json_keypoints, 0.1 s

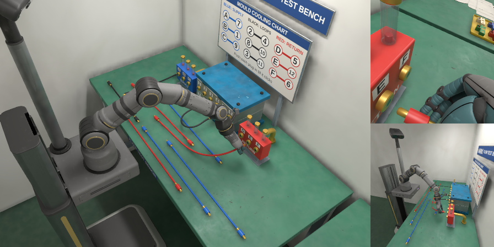R 594 -227 92, 39 15 -91, -11 -97 -21, 11, tips 12 27 104, 20 52 106, 5 50 105. Base. Camera -94 -871 1190, 37 59 -72, 84 -54 0
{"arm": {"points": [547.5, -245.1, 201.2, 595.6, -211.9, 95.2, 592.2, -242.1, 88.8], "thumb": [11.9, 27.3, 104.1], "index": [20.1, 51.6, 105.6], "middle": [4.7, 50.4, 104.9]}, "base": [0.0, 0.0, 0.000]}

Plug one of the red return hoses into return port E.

{"arm": {"points": [549.7, -245.0, 202.2, 596.9, -217.1, 94.9, 594.6, -236.5, 90.8], "thumb": [13.6, 40.8, 99.9], "index": [18.9, 43.7, 102.8], "middle": [4.5, 44.8, 102.6]}, "base": [0.0, -0.1, 0.000]}
